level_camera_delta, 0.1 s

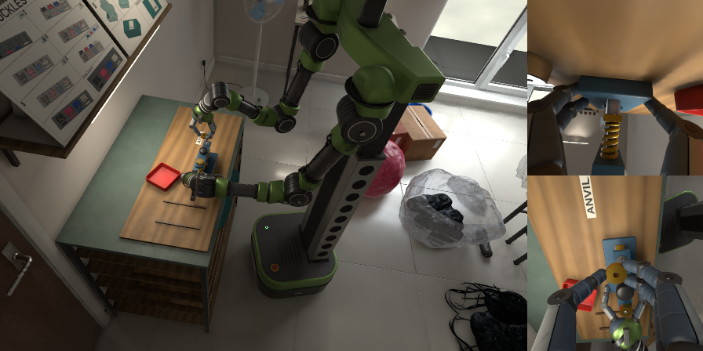R -145 1034 1072, 1 100 0, 99 -1 -13, 20, tips 0 -19 145, 12 19 147, -12 18 146. L -149 1166 941, 11 69 71, -99 2 14, 80, tips 0 49 145, 12 -51 146, -12 -45 146. Base. Camera 2082, 9 76 64, 99 -11 0

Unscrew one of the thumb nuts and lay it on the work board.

R462527505500500500485t500510496i500492497m500494498 L501504500499500502485t500458490i500538494m500532494 B500500500
